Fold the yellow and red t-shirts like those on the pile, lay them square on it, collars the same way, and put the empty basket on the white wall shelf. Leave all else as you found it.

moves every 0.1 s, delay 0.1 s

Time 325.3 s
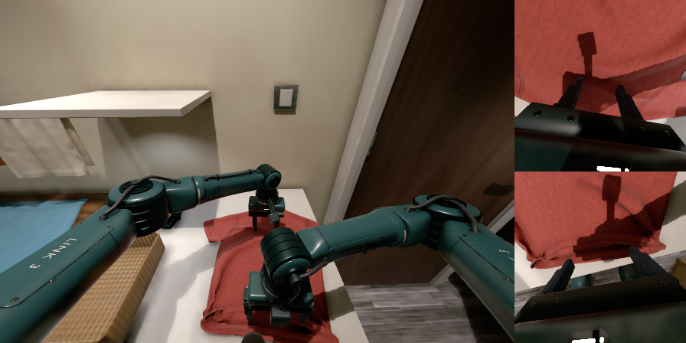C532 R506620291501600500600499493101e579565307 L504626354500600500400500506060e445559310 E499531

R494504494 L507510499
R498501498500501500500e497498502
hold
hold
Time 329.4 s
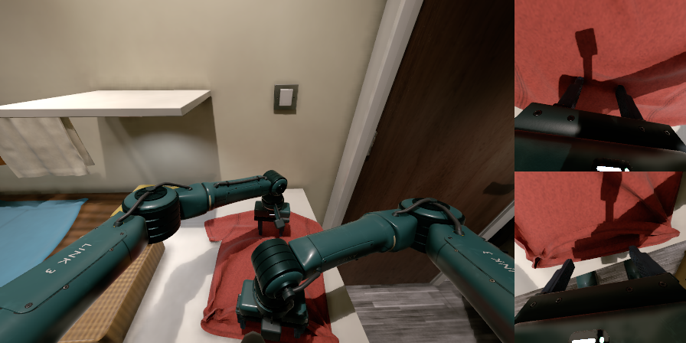C531 R503621289501600499599499486101e576567307 L508629354500600500400500508060e449561309 E499531

R497500522
R497501522
R496501521
R497501518
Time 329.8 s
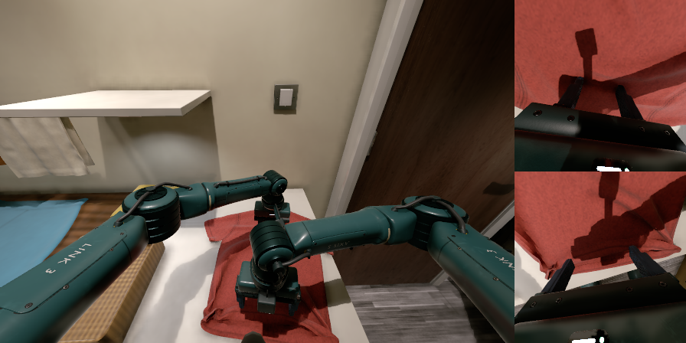C531 R502621298501600499599499486101e576566308 L508629354500600500400500508060e449561309 E499531

R498500513501499500500
R499500507
R500500503
hold
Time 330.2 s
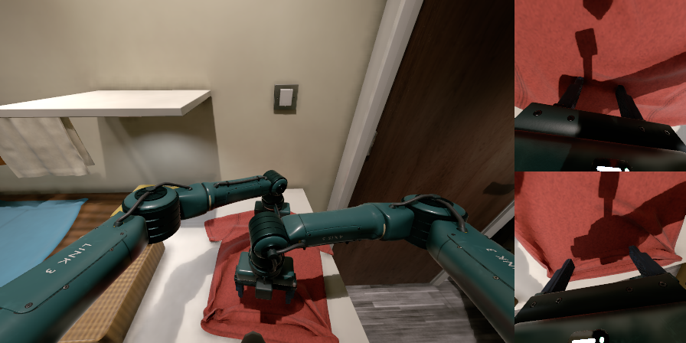C532 R501621302501600499599499487101e576565308 L508629354500600500400500508060e449561309 E499531

hold
R501501493
R502501485
R503503480
R503505480
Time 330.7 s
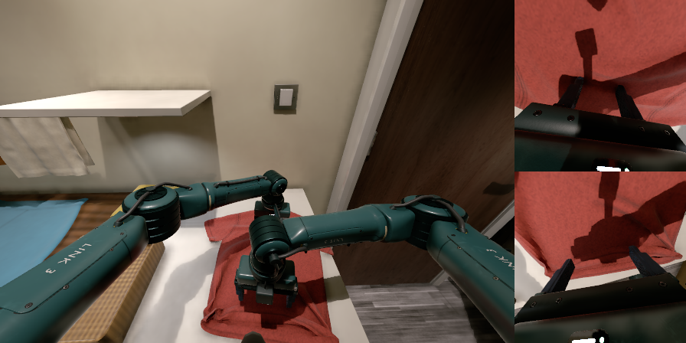C532 R501621299501600500599499487101e576566308 L508629354500600500400500508060e449561309 E499531

R503508482
R502509487
R501513491
R501516494e501505499
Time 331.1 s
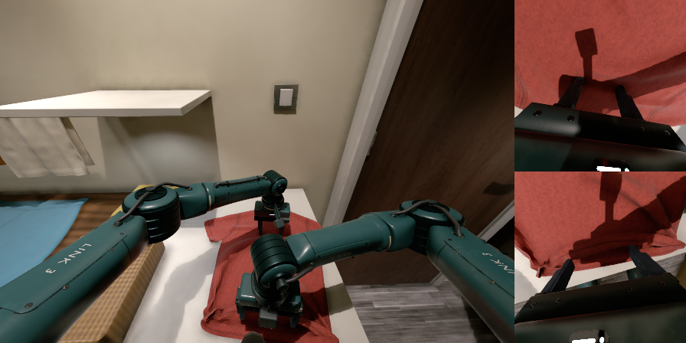C531 R503624292501600500599499487101e576569307 L508629354500600500400500508060e449561309 E499531

R501515497
R501511499
R500507499
R500503500
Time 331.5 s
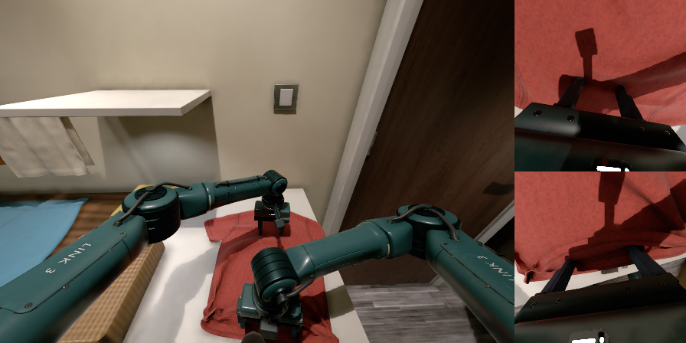C532 R503630290501600500599499487101e576571306 L508629354500600500400500508060e449561309 E499531

hold
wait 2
R501502496
R502502492
R503502487499500500500
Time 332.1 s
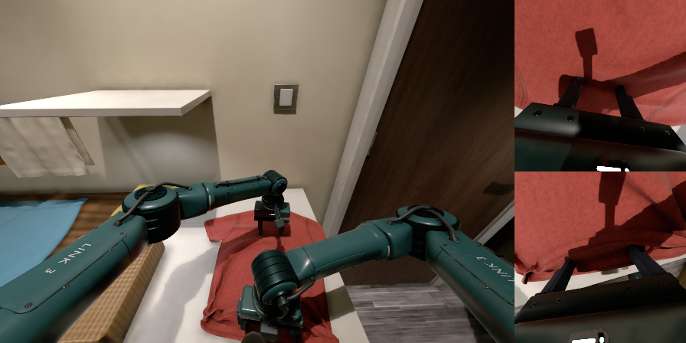C531 R503630289501600500599499486101e576571306 L508629354500600500400500508060e449561310 E499531

R503502484
R504502482
R504501481
R504501480
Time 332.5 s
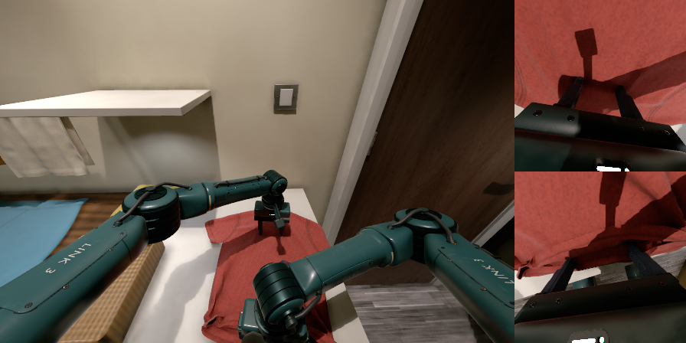C532 R504630283501600500599499486100e575572306 L508629354500600500400500508060e449561309 E499531

R503501480
R503501483
R502499488
R501493494
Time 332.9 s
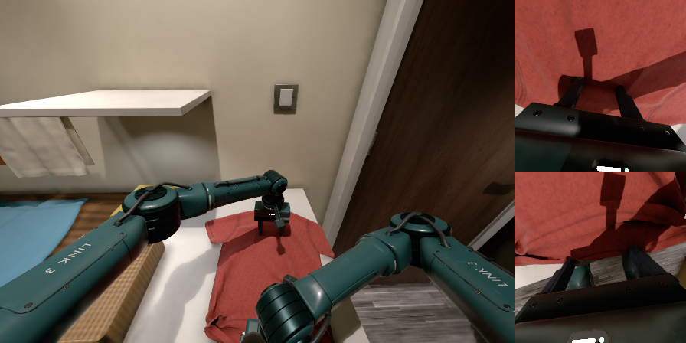C531 R505630276501600500599499486101e574575305 L508629354500600500400500508060e449561310 E499531

R500487499
R500483501
R500483502
R500489503
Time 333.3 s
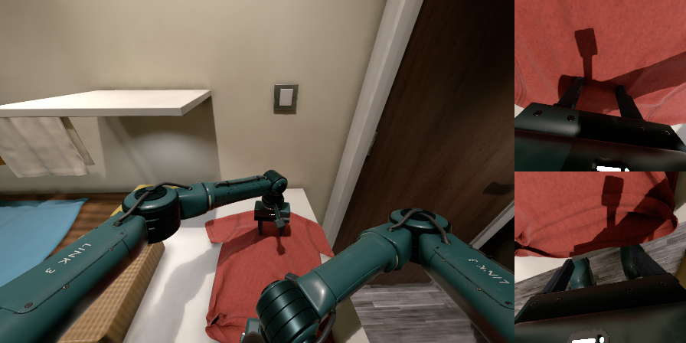C531 R505625275501600500599499486101e573573306 L508629354500600500400500508060e449561309 E499531

R500496504
R500499506
R499499508
R498500511
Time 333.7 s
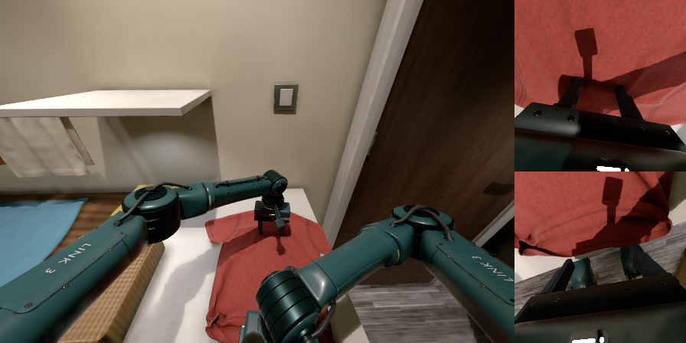C531 R505622277501600500599499487101e574571307 L508629354500600500400500508060e449561309 E499531

R498500513
R498500515
R498500516
R497500518
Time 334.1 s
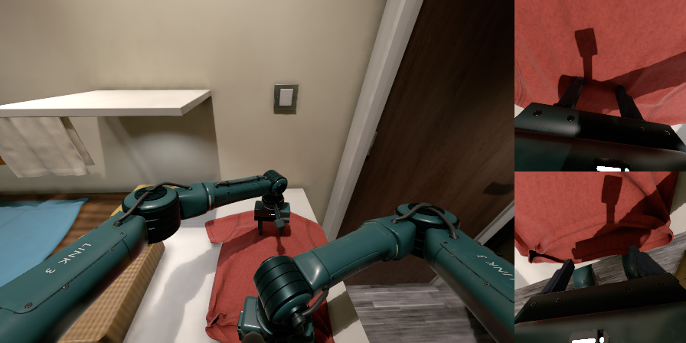C531 R504622282501600499599499486101e575570307 L508629354500600500400500508060e449561309 E499531

R496500520
R496500522e501494501
R496501523e502492502
R497501523e501494501
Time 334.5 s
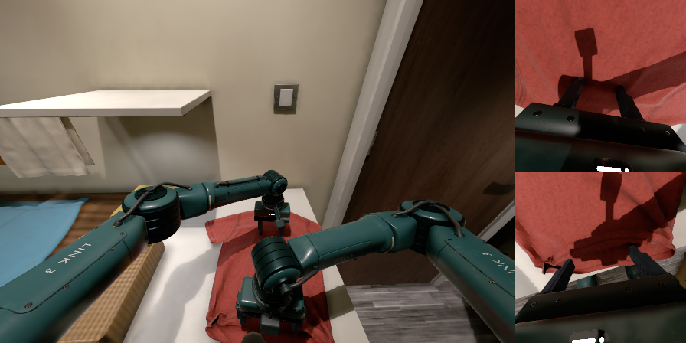C532 R503622291501600499599499486101e576568307 L508629354500600500400500508060e449561309 E499531

R497501521
R497500518
R497500514
R499500508
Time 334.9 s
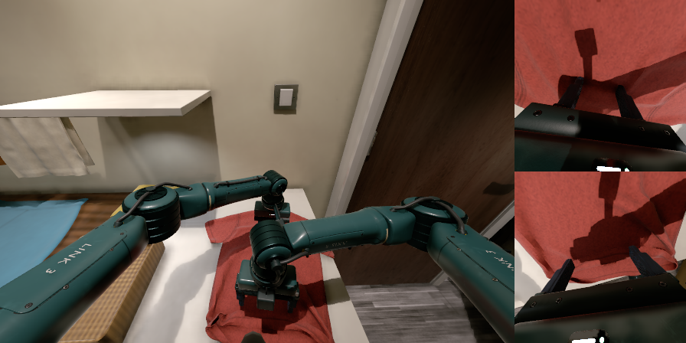C531 R502622299501600499599499486101e576567307 L508629354500600500400500508060e449561309 E499531

hold
hold
hold
R498504498
R497508496500499500500
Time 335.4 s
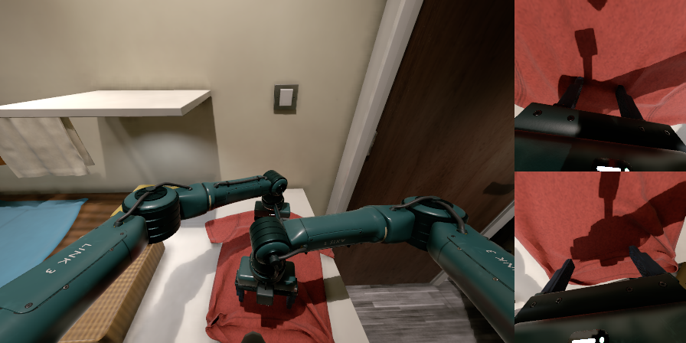C531 R501622300501600499599499486101e576566308 L508629354500600500400500508060e449561309 E499531

R497511495500497500500
R497513495500497500500
R498515495500497500500
R499515494
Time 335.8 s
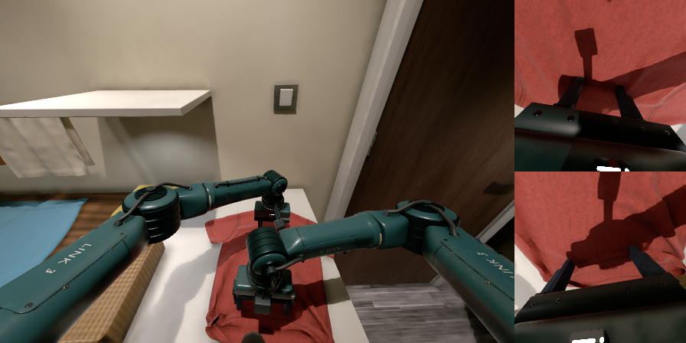C531 R500627298501600499599499490101e574569307 L508629354500600500400500508060e449561309 E499531

R500510493
R501504491
R502503486
R502503483
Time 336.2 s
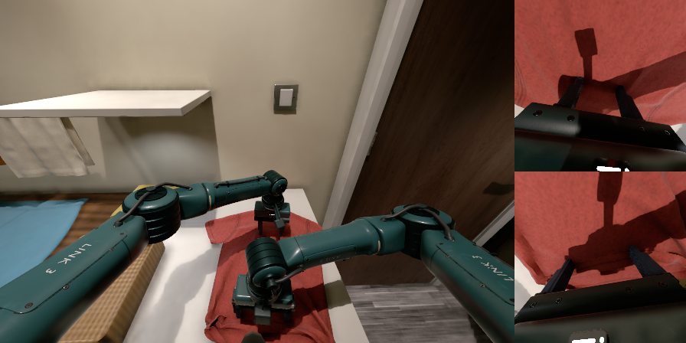C531 R500630295501600500600499491101e574571307 L508630354500600500400500508060e449561309 E499531

R503503480
R503503479
R503502480
R503502481
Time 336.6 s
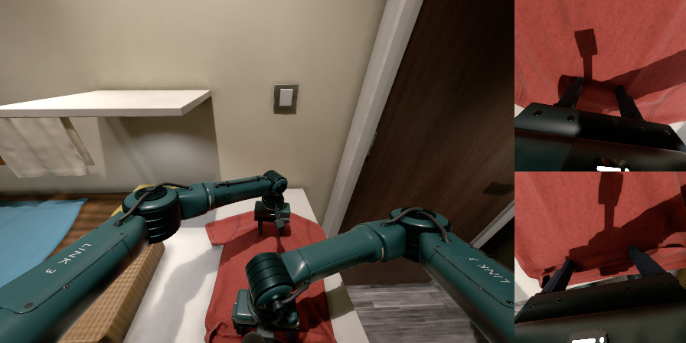C531 R501630288501600500600499491101e573572307 L508629354500600500400500508060e449561309 E499531

R503502482499500501500
R502502482
R502502483
R502502485
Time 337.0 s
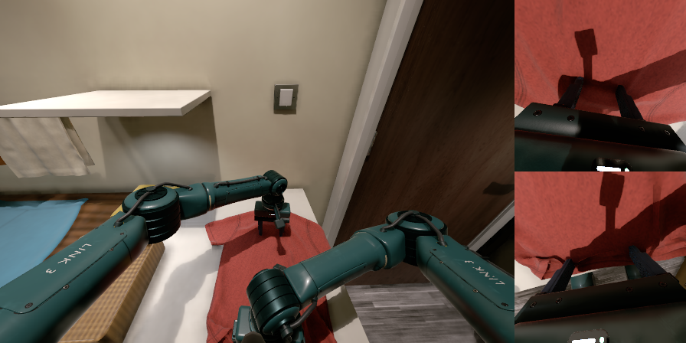C531 R502630281501600500600499491101e572574306 L508629354500600500400500508060e449561309 E499531

R502502488
R502502490
hold
hold
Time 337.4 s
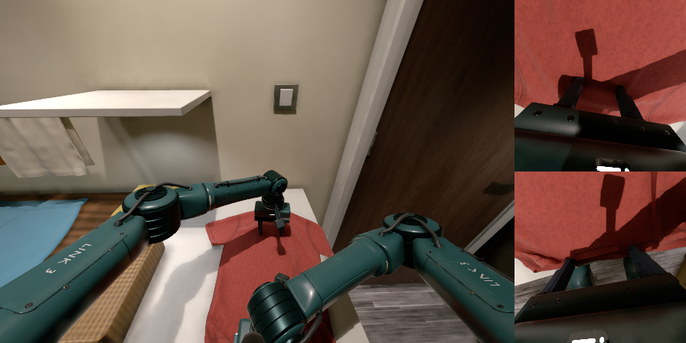C532 R502630277501600501600499492100e571576306 L508629354500600500400500508060e449561309 E499531

hold
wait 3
R500493499499500500497 L498494500500500500497e497493502
R498484499499500500492e497490505 L495485500
R495480501500501501494e495487506 L491479502
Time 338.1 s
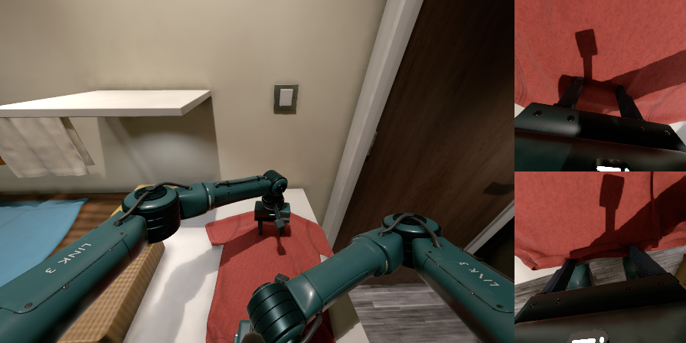C532 R502629276501600500600499492099e571575306 L508629354500600500400500509058e449560310 E499531

R493481503500500501492 L487480502500498500496
R490486505 L481485502500496500500
R487490508500499500488 L476489503500495500497
R483493509500498500500 L470492505500495500500
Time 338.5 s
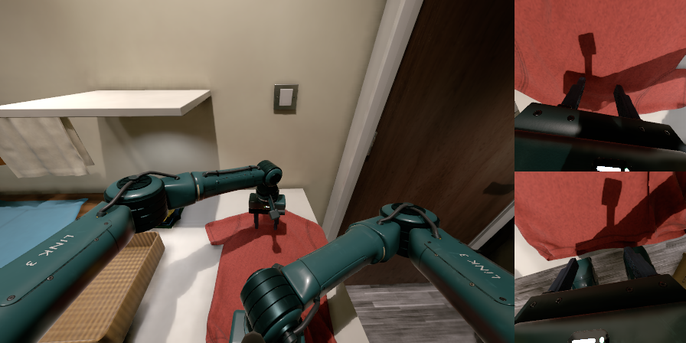C532 R499621277500600500600500492084e568571308 L502621354500600501400500506053e442556311 E499531

R481494511500498500491 L467494506500495500496
R479495512 L464496506500494500500
R478496512500499500491 L464496505500494500496e471495497
R478498511500498500500 L464497505500494500500e472493496
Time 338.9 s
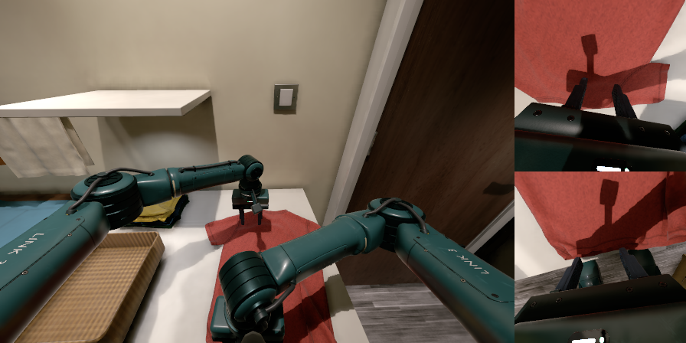C532 R492619282500600499600500494068e561569310 L489618356500600501400500498046e430554310 E499531

R479499511500498500491 L465498505499495500496
R480500510500498500500 L466500504499495500500
R480501510500498500491 L467501503500495500497
R480501509501498501500 L468502503500494501500
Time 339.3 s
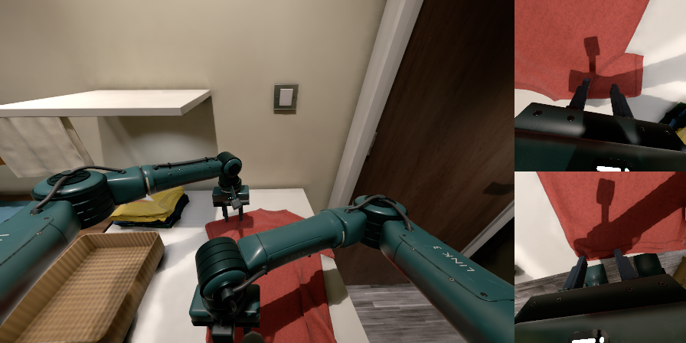C532 R483618286501600499600499497050e553568310 L474617358500600500401500490038e419552308 E499531

R481501509501498501493 L469502504500494501497
R482501509500498500500 L470503503500495500500
R483502508500498500496 L472503502500496500500
R486502506 L477503501500496500500
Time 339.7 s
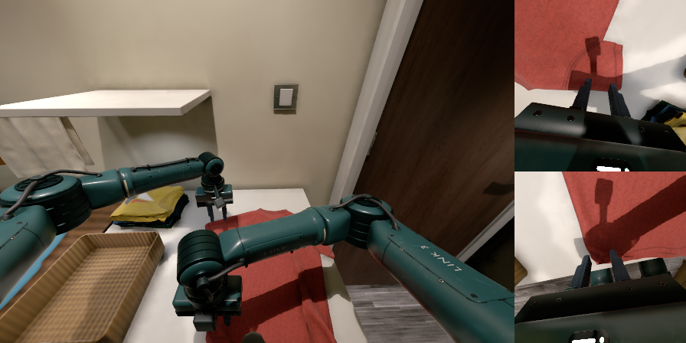C532 R475618290501600499600499500035e547567310 L461618360500600501402500482032e410553305 E499531

R491502504 L484502501500497500500
R495501502 L492502501
R498501501500499500500 L497501500500499500503
hold
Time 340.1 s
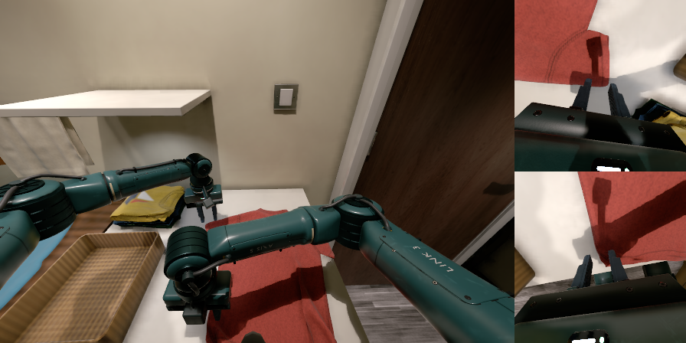C532 R470619292501600499600499501031e543567310 L454619360500600501402500478032e405554303 E499531

L500500500500500500495
hold
hold
hold
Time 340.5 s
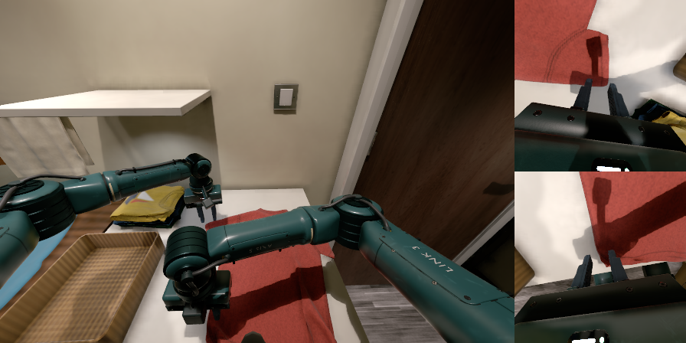C532 R470619292501600499600499502031e543567310 L453619360500600501403500477030e405554303 E499531

R503502495 L502503499500498500500
R506505491 L503506498500496500500
R508508488 L504510497500495500500e502501501
R508510487 L505512497500493500500
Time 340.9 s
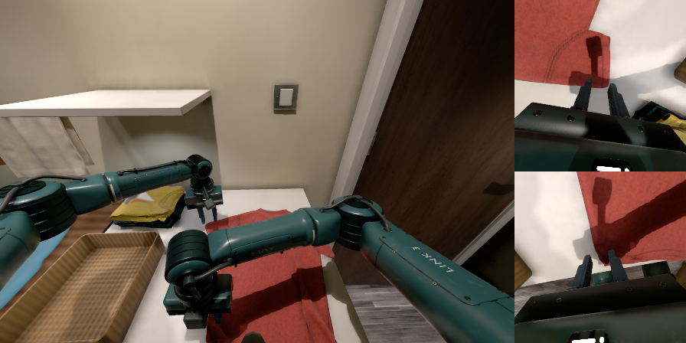C532 R471620290501600499600499502031e544568310 L454620360500600500403500475030e405554303 E499531

R506512488 L504513498500493500500
R504514491 L503514498500493500500
R503515494 L502514499
R502514496 L501512499
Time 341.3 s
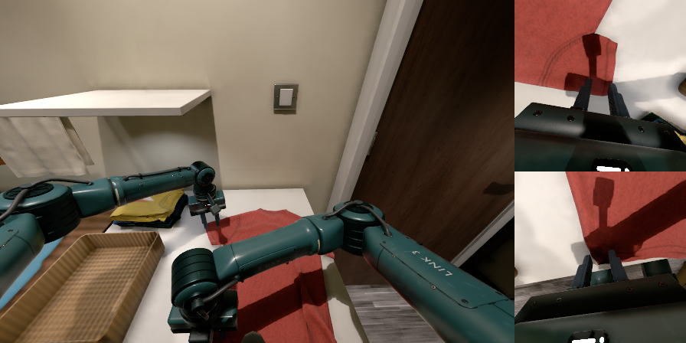C532 R474625286501600500600499502031e545571309 L456625359500600500406500465030e406556304 E499531

R501512498 L501510499
R500510499 L500508500
R500506500 L500505500
hold
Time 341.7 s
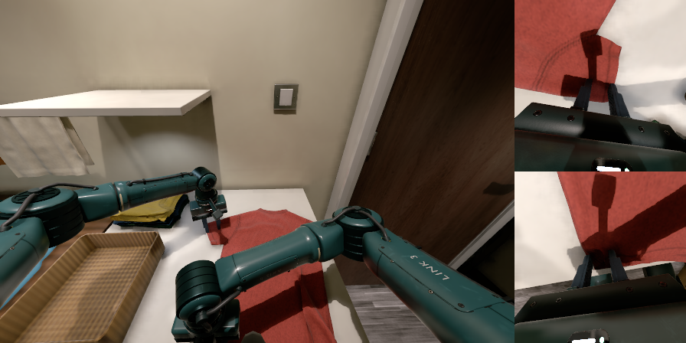C532 R474630285501600500600499502031e545574308 L456629359500600501407500464030e407558304 E499531

L500504500
hold
R500503500499500500493 L500504500499500500494
hold
L500504500500500500500
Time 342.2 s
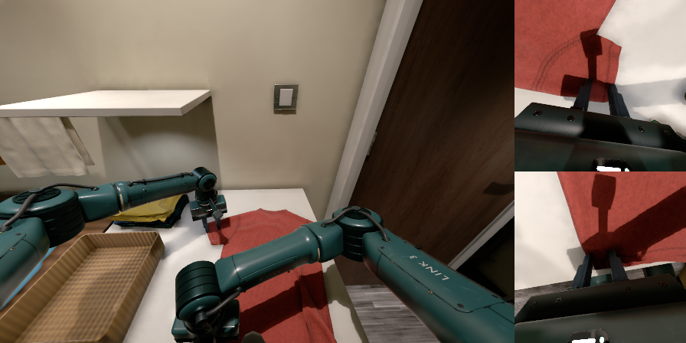C531 R474630285501600500600499502028e545574309 L456629359500600501407500464027e407558304 E499531

hold
R500503500500500501494 L499504500500500500493
hold
hold
